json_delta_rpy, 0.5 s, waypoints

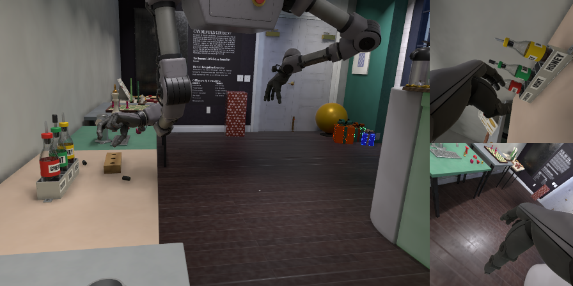R 336 -388 1040, 0 0 -100, 100 0 0, 96, tips 15 -12 123, 26 105 124, 5 106 125, -16 106 122, -40 102 103. L 181 385 917, -58 50 -64, -14 -83 -53, 41, tips 15 -19 124, 23 -75 125, 5 -75 125, -11 -40 66, -27 -37 59. Base. Camera -987 422 1188, 91 -35 -24, -35 -93 3

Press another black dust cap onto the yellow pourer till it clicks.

{"right": {"position": {"x": 0.0, "y": 0.1, "z": 0.0}}, "left": {"position": {"x": -7.5, "y": -35.2, "z": -41.2}, "rotation": {"roll": -11.4, "pitch": -22.2, "yaw": 26.1}, "thumb": {"thumb_x": 0.1, "thumb_y": -0.7, "thumb_z": 0.0}, "index": {"index_x": 0.3, "index_y": 0.0, "index_z": 0.0}, "ring": {"ring_x": -0.1, "ring_y": 0.2, "ring_z": -0.6}, "little": {"little_x": -0.1, "little_y": 0.0, "little_z": 0.1}}, "base": {"forward": -0.1, "left": 0.0, "turn_left": 0.0}}
